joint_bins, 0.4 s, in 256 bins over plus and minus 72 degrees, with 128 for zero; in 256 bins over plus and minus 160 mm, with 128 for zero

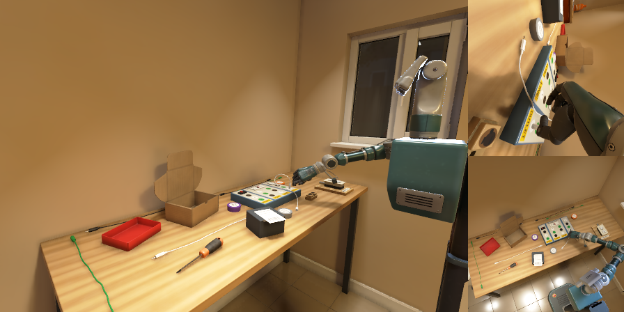R joints 85 71 -101 107 78 -19 -51, 598 -241 87, 69 -15 -70, 22 97 1, 12, tips 17 28 106, 18 67 108, 6 43 74, -10 40 66, -21 39 60. Torso joints 672. Base. Camera -18 919 453, 68 -71 -16, -72 -69 2

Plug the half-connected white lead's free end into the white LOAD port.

133 122 126 128 128 111 157 34 128 128 128 128 128 128 128 128 128 128 128 128 128 128 128 127 128 128 128
